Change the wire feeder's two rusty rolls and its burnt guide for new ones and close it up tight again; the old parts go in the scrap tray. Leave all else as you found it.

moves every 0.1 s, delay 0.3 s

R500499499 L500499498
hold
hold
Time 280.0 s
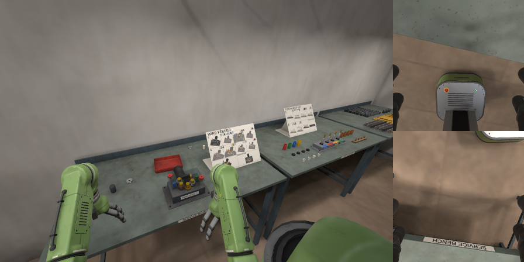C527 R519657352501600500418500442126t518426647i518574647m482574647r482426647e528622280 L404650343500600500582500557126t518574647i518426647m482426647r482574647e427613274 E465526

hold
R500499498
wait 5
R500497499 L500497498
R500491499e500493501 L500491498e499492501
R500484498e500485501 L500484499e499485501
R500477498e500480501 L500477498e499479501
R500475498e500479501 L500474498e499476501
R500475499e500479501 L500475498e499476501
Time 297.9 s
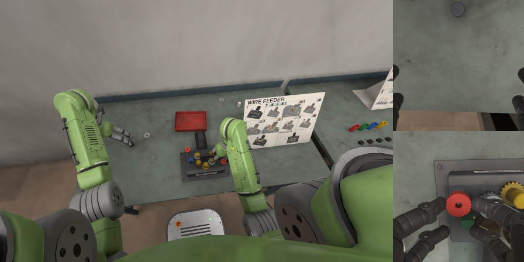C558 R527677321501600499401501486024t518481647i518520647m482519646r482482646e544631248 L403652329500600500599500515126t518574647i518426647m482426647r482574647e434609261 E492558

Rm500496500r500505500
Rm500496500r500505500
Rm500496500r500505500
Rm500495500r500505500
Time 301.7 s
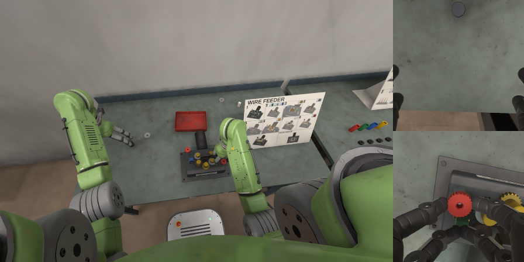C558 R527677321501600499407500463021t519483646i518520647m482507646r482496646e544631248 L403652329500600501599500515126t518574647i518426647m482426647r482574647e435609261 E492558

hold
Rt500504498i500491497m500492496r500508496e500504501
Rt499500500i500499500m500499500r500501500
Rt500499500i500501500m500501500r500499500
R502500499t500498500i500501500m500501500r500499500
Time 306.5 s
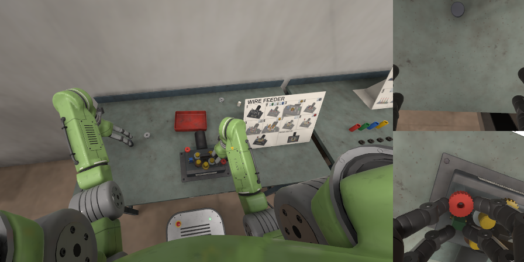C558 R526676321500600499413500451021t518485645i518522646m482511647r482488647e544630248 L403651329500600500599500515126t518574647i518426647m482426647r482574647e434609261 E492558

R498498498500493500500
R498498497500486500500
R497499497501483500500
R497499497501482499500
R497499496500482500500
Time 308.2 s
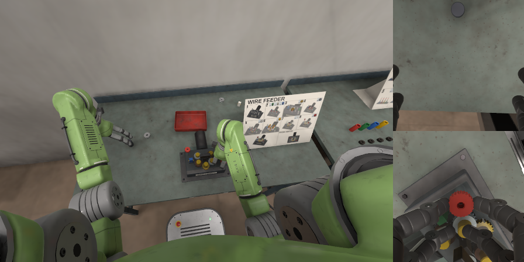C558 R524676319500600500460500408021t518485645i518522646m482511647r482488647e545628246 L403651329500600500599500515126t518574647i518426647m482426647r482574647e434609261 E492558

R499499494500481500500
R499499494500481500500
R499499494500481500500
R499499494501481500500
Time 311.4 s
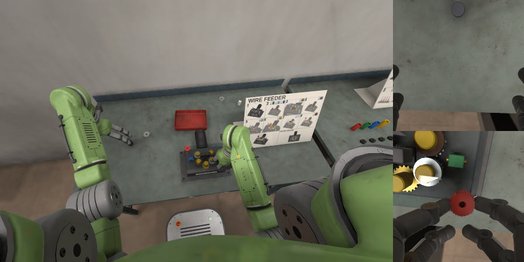C558 R528673313499600501595500532021t518486644i518523646m482511647r482488647e547619238 L403649329500600501599500515126t518574647i518426647m482426647r482574647e434607261 E492558

R503499500500490500500
hold
hold
R501499500500500501500
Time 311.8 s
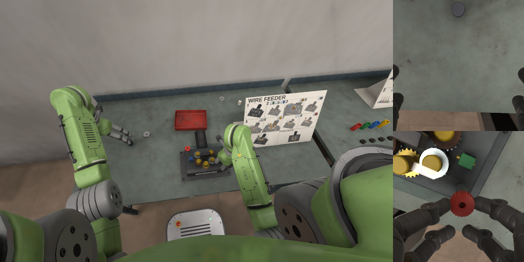C558 R529673313500600500582500557021t518486644i518523646m482511647r482488647e546618238 L403649329500600500599500515126t518574647i518426647m482426647r482574647e434607261 E492558

hold
R501499500501500500500
hold
hold
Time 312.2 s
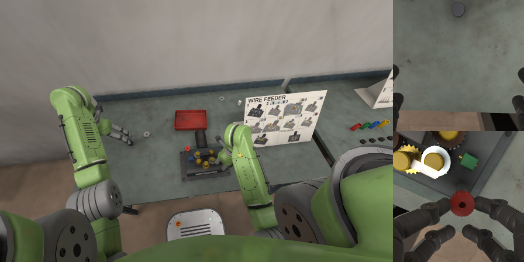C558 R529673313499600500580501560021t518486644i518523646m482511647r482488647e546618239 L403649329500600501599500515126t518574647i518426647m482426647r482574647e435607261 E492558

Rt500509496i500491498
Rt500503499i500497499
Rt500499500i500501500m500501500r500499500
Rt500499500m500502500r500498500
Rt500499500i500502500m500503500r500497500
Rt500499500i500503500m500503500r500497500
Rt500494500i500506500m500507500r500493500
Rt500490501m500512500r500489500
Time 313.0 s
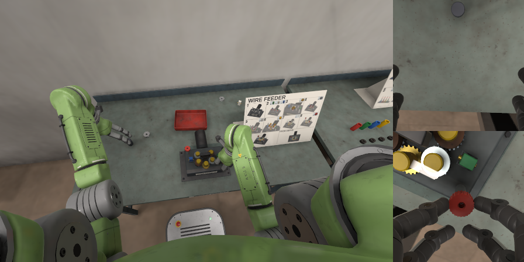C558 R529673313499600500580500560025t518484645i518524646m482512647r482487647e546618238 L403649329500600501599500515126t518574647i518426647m482426647r482574647e434607261 E492558

Rt500492501i500502500r500490500
Rt500497501i500499500
Ri500497500
R502500500i500497500
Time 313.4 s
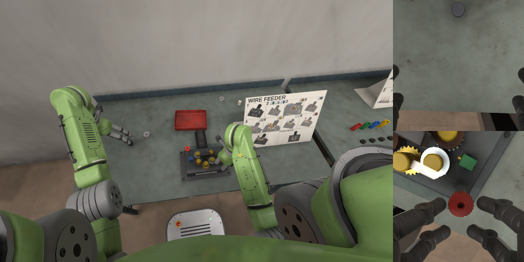C558 R529673313499600500580500560036t518477645i518529646m482519647r482481647e546618238 L403649329500600500599500515126t518574647i518426647m482426647r482574647e434607261 E492558

R503500501500501500500e499504502
R501500500500508500500
R499500499500516500500
R497500498500527500500
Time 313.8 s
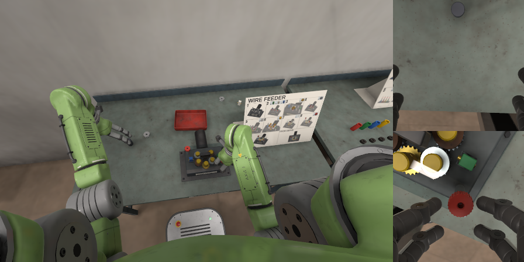C558 R530673313499600500580500560037t518474646i518527646m482526647r482474647e546618238 L403649329500600500599500515126t518574647i518426647m482426647r482574647e434607261 E492558

R495501497500535500500
R494500498500539500500
R494499498500539500500
R494498499500539500500
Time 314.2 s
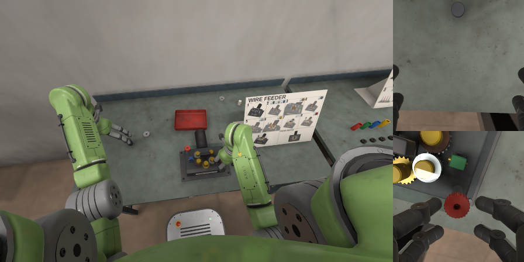C558 R529673314499600500592500539036t518474646i518526646m482526647r482474647e546619239 L403648329500600501599500515126t518574647i518426647m482426647r482574647e434606261 E492558

R495499500500539500500
R495499501500539500500
R495499501500539500500
R495499502500540500500
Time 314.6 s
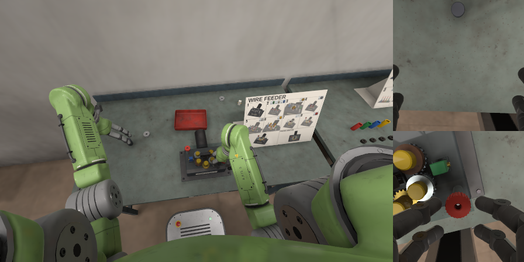C558 R527673313500600501598500481036t518474646i518526646m482526647r482474647e546623240 L403648329500600501599500515126t518574647i518426647m482426647r482574647e434606261 E492558

R496500503500540500500
R497500504500539500500
R498500504500539500500
R499500504500539500500
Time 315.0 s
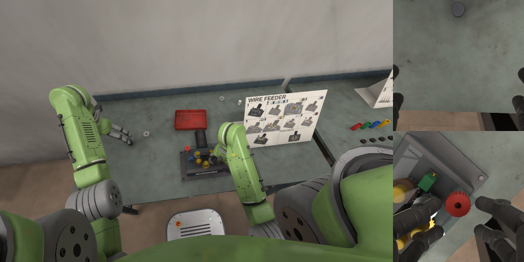C558 R524673314500600501571500429036t518474646i518526646m482526647r482474647e546626242 L403648329500600501599500515126t518574647i518426647m482426647r482574647e434606261 E492558

R499499505501539500500
R500499505501539500500
R501499505500539500500
R502500505500539500500
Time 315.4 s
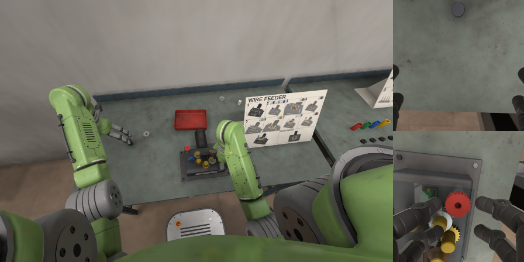C558 R523673316501600500519500402036t518474646i518526646m482526647r482474647e545630245 L403648329500600501599500515126t518574647i518426647m482426647r482574647e434606261 E492558

R503500505500539500500e498503506
R503500505500539500500e499499504
R504500504500539500500
R505500502500539500500e499500502
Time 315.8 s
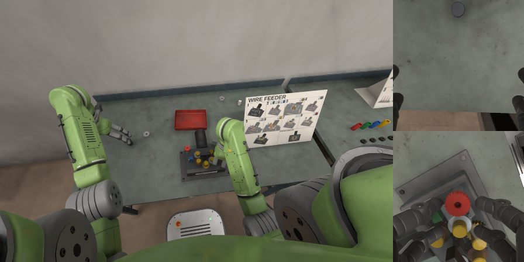C558 R524673319501600500461501408036t518474646i518526646m482526647r482474647e544633248 L403648329500600501599500515126t518574647i518426647m482426647r482574647e434606261 E492558

R506500501500539500500
R506499501500539500500e500498500
R506499501500539500500
R506499500501540500500e500499499
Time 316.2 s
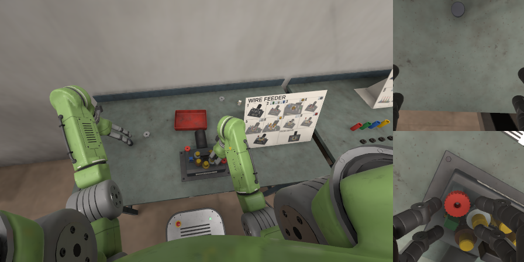C558 R525674321501600499416501445036t518474646i518526646m482526647r482474647e544633250 L403649329500600500599500515126t518574647i518426647m482426647r482574647e434607261 E492558

R507500499501540500500
R506500498500539500500e500499498
R506500497500539500500
R506500496500539500500e500499497
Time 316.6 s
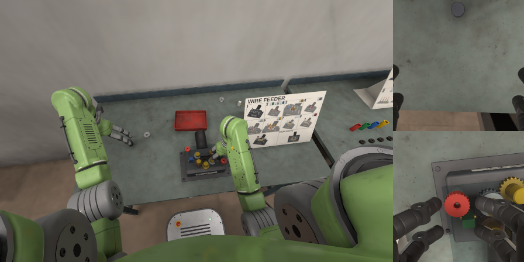C558 R528675321501600499400501501036t518474646i518526646m482526647r482474647e544635250 L403650329500600501599500515126t518574647i518426647m482426647r482574647e434608261 E492558

R505499496500539500500 Le499504501
R504499495500539500500e501499496
R504500495500539500500
R504499494500539500500e501498494
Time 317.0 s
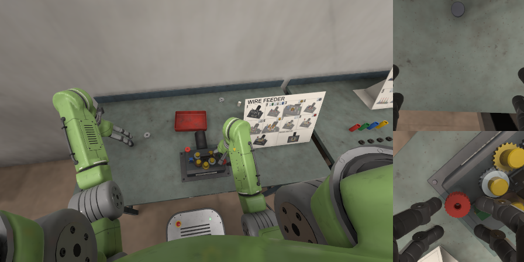C558 R530676321500600499418501557036t518474646i518526646m482526647r482474647e544636248 L403651329500600500599500515126t518574647i518426647m482426647r482574647e435608261 E492558

R503500493500538500500
R502500494500531500500
R501500496500521500500e501500497
R500499498500511500500
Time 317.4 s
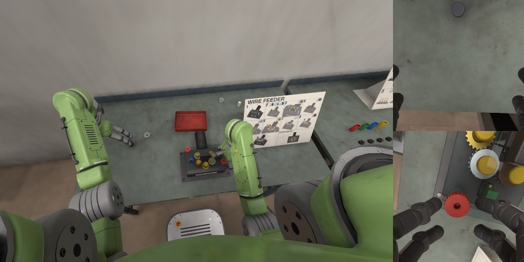C558 R532676319500600499463501593036t518474646i518526646m482526647r482474647e544636246 L403652329500600500599500515126t518574647i518426647m482426647r482574647e434609261 E492558

R500500499500504500500
hold
hold
hold
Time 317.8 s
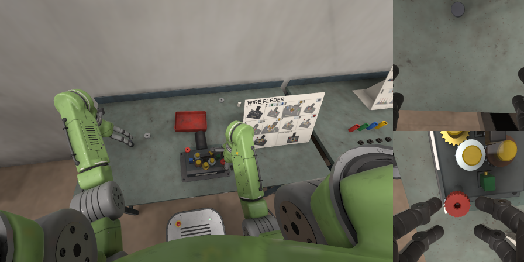C558 R532677317499600499497501600036t518474646i518526646m482526647r482474647e544637245 L403652329500600500599500515126t518574647i518426647m482426647r482574647e434610261 E492558

R501498498t500504500i500496500m500495500r500505500 L501498499
hold
Rt500504500i500496500m500495500r500505500
Rt500504500i500496500m500495500r500505500
Rt500504500i500496500m500495500r500505500
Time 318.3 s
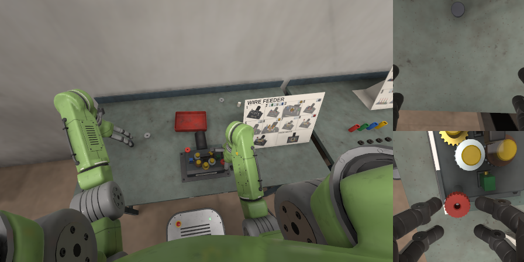C558 R532677317499600499497501600034t518475646i518526646m482525647r482475647e544637245 L403652329500600501599500515126t518574647i518426647m482426647r482574647e434609261 E492558

Rt500504500i500496500m500495500r500505500
Rt500499500i500496500m500495500r500505500
Ri500501500m500495500r500505500
Rm500495500r500505500
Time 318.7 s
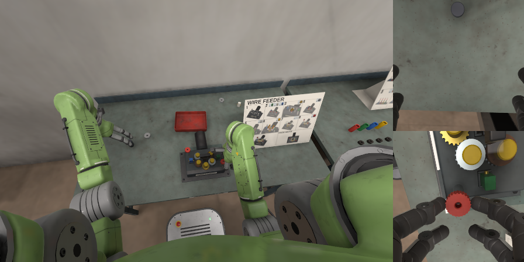C558 R532677317499600499497501600024t518480646i518521646m482519647r482481647e544637245 L403652329500600501599500515126t518574647i518426647m482426647r482574647e434609261 E492558

R501500499m500495500r500505500
Rm500495500r500505500
Rm500495500r500505500
Rm500494500r500505500
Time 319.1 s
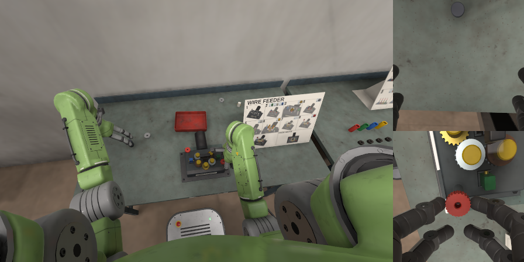C558 R532677317499600499497501600026t518479647i518521647m482513647r482487647e544637245 L403652329500600500599500515126t518574647i518426647m482426647r482574647e434609261 E492558

Rt500507498i500491497m500491496r500509496
Rt500521491i500470487m500473483r500527483
Rt500502499i500497499m500495498r500505498
Rt500515494i500478491m500477487r500523487
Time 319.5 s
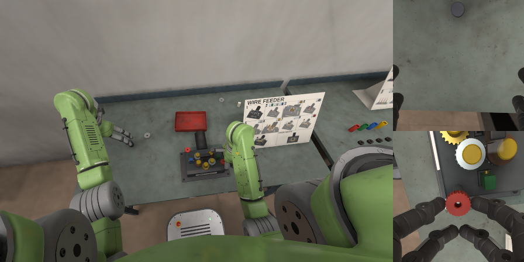C558 R532677317499600499497501600026t518479647i518521646m482507647r482493647e544637245 L403652329500600501599500515126t518574647i518426647m482426647r482574647e434609261 E492558

Rt500528486i500462478m500461472r500538472
Rt500535479i500454468m500454460r500545460
Rr500545461
Ri500454468
Rt500533480
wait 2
R501499501500492500500
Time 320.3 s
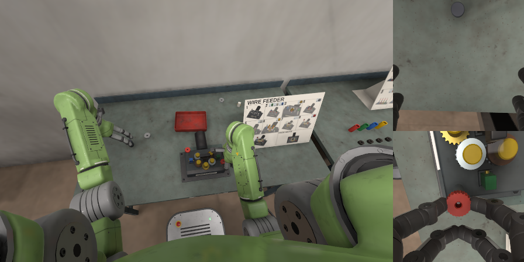C558 R532677317499600499497501600019t518483645i518518645m482504645r482495646e544637245 L403652329500600501599500515126t518574647i518426647m482426647r482574647e434609261 E492558

R501499502500483500500
R500500503500475500500
R499500504500468500500
R499500504500464500500
R498500503500463501500
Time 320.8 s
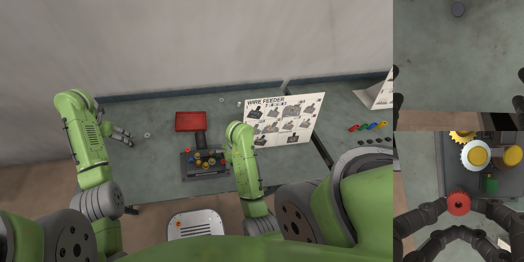C558 R532677318500600499480501598019t519483645i518518645m482504645r482495646e544637245 L403652329500600501599500515126t518574647i518426647m482426647r482574647e435609261 E492558

R497499502500463501500
R497499502500464500500
R496499501500464500500
R496499501500463500500
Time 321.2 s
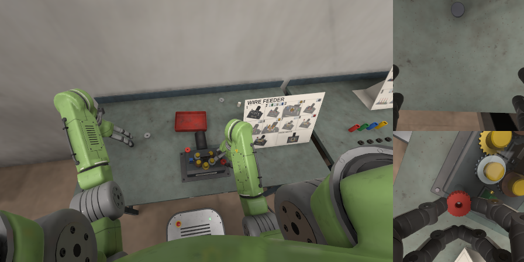C558 R531677320500600499433501574019t519483645i518518645m482504645r482495646e544635247 L403652329500600500599500515126t518574647i518426647m482426647r482574647e435609261 E492558

R495500500500463500500
R495499499500463500500
R495499499500464500500
R495500498500464500500
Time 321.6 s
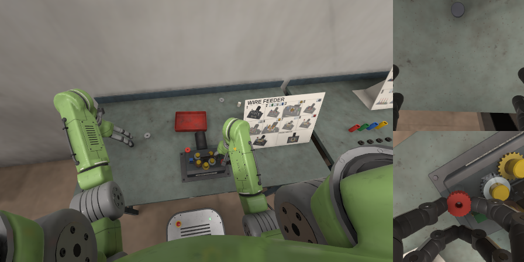C558 R529677321500600499404501528019t518483645i518518645m482504645r482495646e544633248 L403652329500600500599500515126t518574647i518426647m482426647r482574647e435609261 E492558

R495500497500463500500
R495500496500463500500
R495499495500464500500e501491496
R496499494500464500500
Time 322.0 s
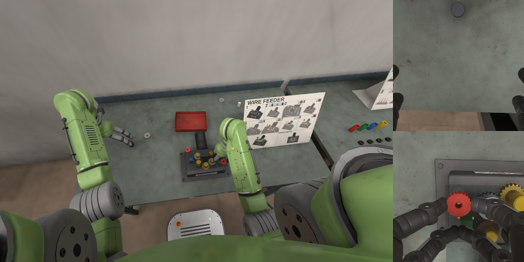C558 R527677321501600499403501474019t518483645i518518645m482504645r482495646e544631248 L403652329500600500599500515126t518574647i518426647m482426647r482574647e435609261 E492558

R497499494500463501500
R497499493500463501500
R498499493500464500500
R498499493500464500500
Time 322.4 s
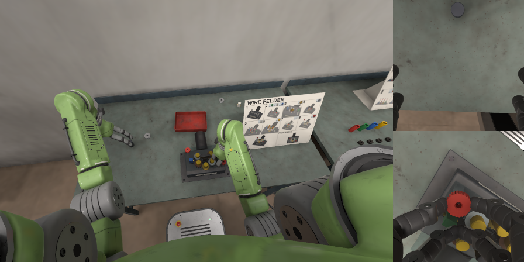C558 R525677320501600500431501427019t518483645i518518645m482504645r482495646e545628247 L403653329500600500599500515126t518574647i518426647m482426647r482574647e435610261 E492558

R499499492500463500500
R500498492500464500500
R501498493500464500500
R502498493500464500500
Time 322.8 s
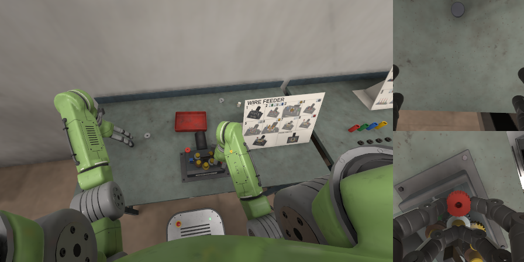C558 R524677318501600500480500402019t518483645i518518645m482504645r482495646e545626245 L403653329500600500599500515126t518574647i518426647m482426647r482574647e435610261 E492558

R502499493501464500500
R503499493501463500500e502502494
R504498493500463500500
R504499494500464500500e501505497
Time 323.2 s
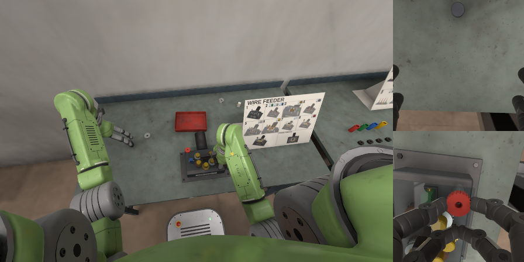C558 R524677316500600500534500406019t518483645i518518645m482504645r482495646e546623243 L403653329500600500599500515126t518574647i518426647m482426647r482574647e435610261 E492558

R505499495500464500500
R506498496500464500500e500503497
R506499497500464500500 Le500496500
R507499497500463499500e500503497
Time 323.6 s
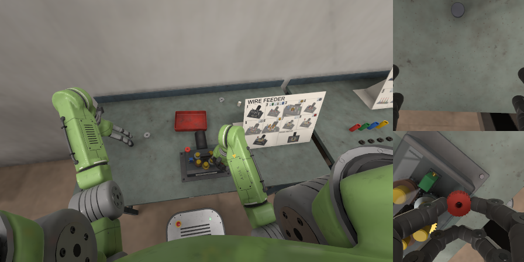C558 R525675314500600501578501438019t519483645i518518645m482504645r482495646e547622240 L403650329500600500599500515126t518574647i518426647m482426647r482574647e434608261 E492558

R507500498501463500500
R507499500501464500500e499503499
R506499500500464500500
R506499501500465500500
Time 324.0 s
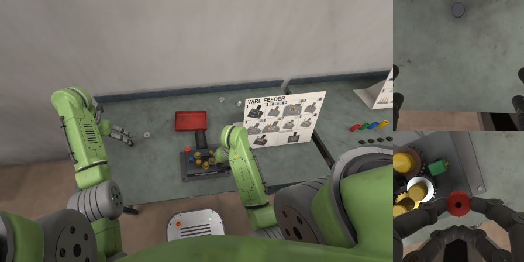C558 R527674313500600501599500488019t519483645i518518645m482504645r482495646e547621239 L403650329500600500599500515126t518574647i518426647m482426647r482574647e435607261 E492558

R505499501500471500500
R504498501500479500500
R502498501500489500500
R501499500501496500500
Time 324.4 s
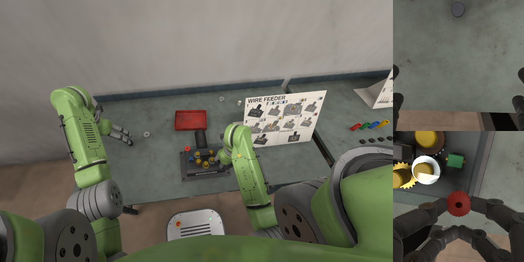C558 R529674313499600500592501539019t518483645i518518645m482504645r482495646e546620239 L403649329500600500599500515126t518574647i518426647m482426647r482574647e434607262 E492558

hold
hold
hold
hold
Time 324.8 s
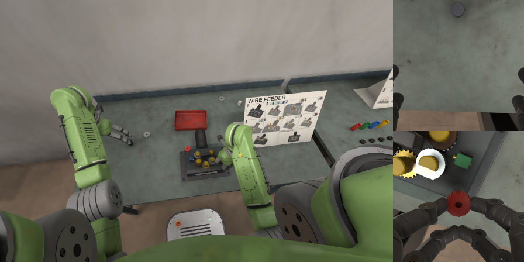C558 R530674313499600500585501553019t518483645i518518645m482504645r482495646e546619239 L403649329500600500599500515126t518574647i518426647m482426647r482574647e435607261 E492558

hold
Rt500518492i500473487m500474484r500527484 L500501499
Rt500499500i500499500m500499500r500501500
Ri500501500m500501500r500499500
R500500500t500499500i500501500r500499500
Rt500499500i500501500m500501499r500499499
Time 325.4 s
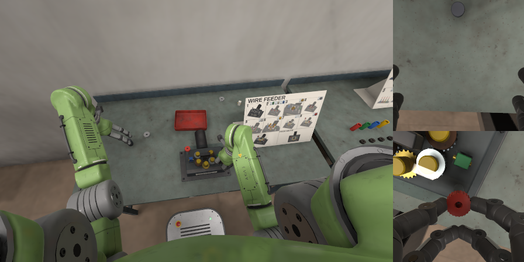C558 R530674314499600500585500553020t518482645i518518646m482504646r482495646e546619239 L403649329500600500599500515126t518574647i518426647m482426647r482574647e434607262 E492558

Rt500499499i500502499m500501499r500498499
Rt500491500i500509500m500512500r500488500
Rt500490501i500509501m500518501r500483501
Rt500493501i500506501
Rt500499500i500501500m500510500
Rt500503500i500497500r500496500
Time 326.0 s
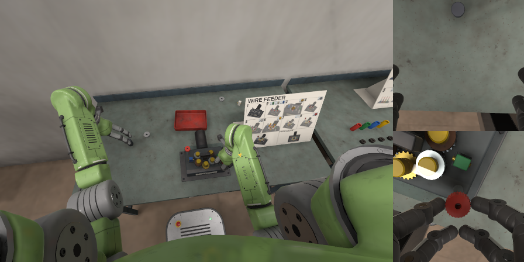C558 R530674314499600500585500553030t518477645i518523645m482509646r482489646e546619239 L403649329500600500599500515126t518574647i518426647m482426647r482574647e434607261 E492558

Rt500504500m500502500
R500499498500504500500i500498500
R499499498500512500500e500507501
R498499498500521500500
